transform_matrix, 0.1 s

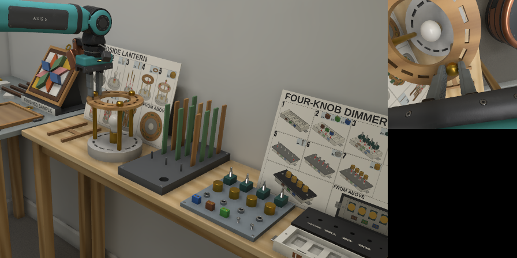R 639 -147 200, 0 0 -100, -98 20 0, 21. Camera -409 -1043 619, 83 42 -36, 47 -88 7
matrix: -0.201 -0.979 -0.001 0.639 -0.979 0.201 0.002 -0.147 -0.002 0.002 -1.000 0.200; gripper: 0.021

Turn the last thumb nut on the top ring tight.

matrix: -0.690 -0.724 -0.001 0.639 -0.724 0.690 0.003 -0.147 -0.002 0.003 -1.000 0.200; gripper: 0.011
